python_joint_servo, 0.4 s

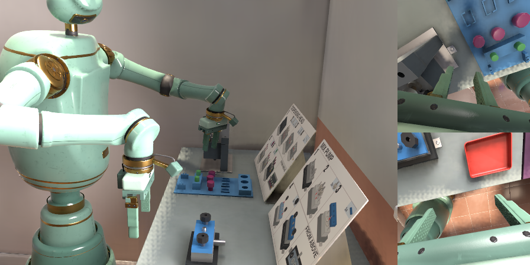R joints 37 85 -41 116 112 -101 60, 367 -436 955, 0 0 -100, 0 -100 0, 110. L joints 67 38 -68 90 113 -127 51, 486 246 907, -12 11 -99, -65 -76 0, 38. Torso joints 351. Base. Camera 562 -1246 1404, -8 96 -28, 100 9 2
right.servo_j([0.649, 1.475, -0.709, 2.020, 1.963, -1.755, 1.054])
right.gripper.move(0.110)
left.servo_j([1.166, 0.670, -1.184, 1.566, 1.975, -2.218, 0.888])
left.gripper.move(0.038)
torso.move(0.351)
base.move(0.000, 0.000, 0.000)

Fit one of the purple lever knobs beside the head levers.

right.servo_j([0.649, 1.475, -0.709, 2.019, 1.963, -1.754, 1.053])
left.servo_j([1.122, 0.628, -1.211, 1.528, 1.800, -1.933, 1.661])
